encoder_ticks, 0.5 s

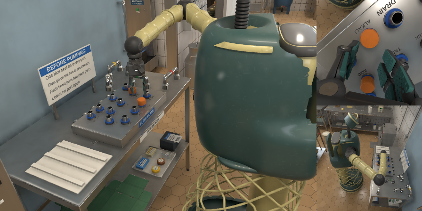R joints 107 58 72 135 94 81 139, 521 -195 127, 0 0 -100, 90 44 0, 49. Torso joints 629. Base. Camera 51 925 750, 27 -81 -51, -96 -28 -6
3263,2710,2869,3584,3116,2972,3632,49,629,0,0,2048

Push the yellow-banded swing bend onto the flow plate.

3274,2776,2851,3473,3122,2994,3090,49,629,0,0,2048
